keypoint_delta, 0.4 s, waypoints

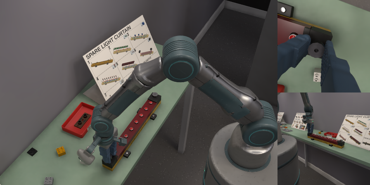R -128 1210 819, 1 100 0, -47 0 -88, 24. Base. Camera 1276, 0 71 70, 100 0 0

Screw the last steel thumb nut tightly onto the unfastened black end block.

R495499508497501465499501537 B500500500
